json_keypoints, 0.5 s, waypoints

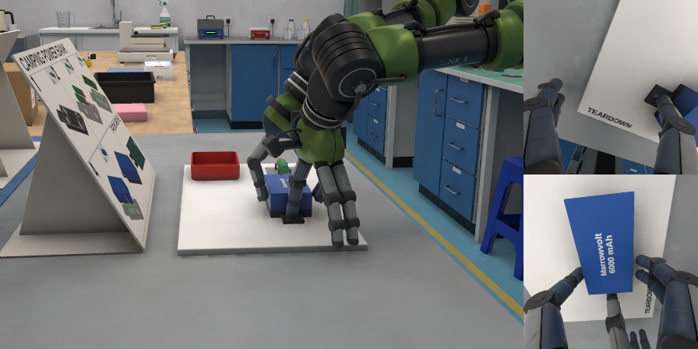R 433 150 864, 0 0 -100, -99 -14 0, 70, tips 0 -44 146, 12 43 147, -12 43 147. L 395 260 851, -1 5 -100, 47 -88 -5, 126, tips 0 76 145, 12 -74 147, -12 -74 147. Base. Camera 432 1154 1149, 4 -97 -25, -100 -5 1
{"right": {"points": [432.4, 149.9, 983.8, 477.4, 156.0, 863.9, 388.4, 143.3, 863.6], "thumb": [0.0, -44.1, 145.7], "index": [11.5, 42.9, 146.7], "middle": [-11.5, 42.9, 146.7]}, "left": {"points": [397.3, 254.2, 971.3, 429.7, 195.3, 847.9, 361.3, 324.2, 854.9], "thumb": [0.0, 75.9, 145.0], "index": [11.5, -74.1, 146.5], "middle": [-11.5, -74.1, 146.5]}, "base": [0.0, 0.0, 0.000]}

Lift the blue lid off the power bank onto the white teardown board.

{"right": {"points": [434.1, 149.4, 981.6, 469.8, 154.4, 861.8, 399.5, 144.5, 861.5], "thumb": [0.0, -33.5, 144.7], "index": [11.5, 28.9, 145.8], "middle": [-11.5, 28.9, 145.8]}, "left": {"points": [398.6, 250.2, 959.9, 427.8, 195.8, 833.7, 359.3, 324.1, 847.1], "thumb": [0.0, 73.8, 146.1]}}
